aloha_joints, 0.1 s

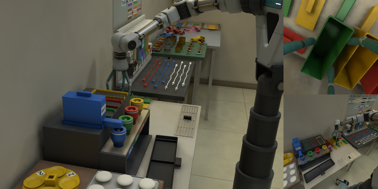R joints 66 63 -93 85 80 -65 -41, 542 -490 96, 0 0 -100, 42 91 0, 74, tips 0 -43 200, 37 22 200, -37 23 200. Torso joints 461. Base. Camera 765 1079 742, -20 -91 -37, -98 20 3
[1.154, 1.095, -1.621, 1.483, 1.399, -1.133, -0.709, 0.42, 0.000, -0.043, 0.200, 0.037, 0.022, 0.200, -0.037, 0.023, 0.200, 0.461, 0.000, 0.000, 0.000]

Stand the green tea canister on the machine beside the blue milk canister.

[1.155, 1.095, -1.621, 1.484, 1.400, -1.133, -0.709, 0.34, 0.000, -0.035, 0.198, 0.028, 0.016, 0.198, -0.027, 0.016, 0.198, 0.461, 0.000, 0.000, 0.000]
